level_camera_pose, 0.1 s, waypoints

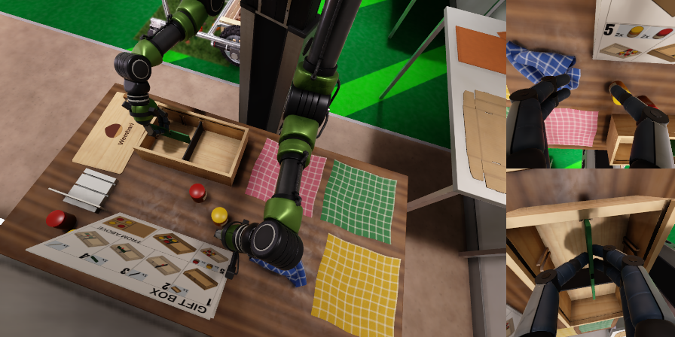R -281 721 477, 20 98 7, 27 -12 96, 0, tips 0 -9 144, 12 7 146, -12 7 146. L 8 659 70, 0 100 0, -94 0 34, 59, tips 0 39 145, 12 -37 146, -12 -37 146. Base. Camera 813, 6 91 41, 100 -7 0
R430680369520598507527488596000t500500500i500500500m500500500 L502665268500600500406500534059t500500500i500500500m500500500 B500500500

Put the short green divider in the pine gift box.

R430685369520598506527489596000t500518491i500482491m500482490 L502665268500600500406500534060t500501500 B500500499
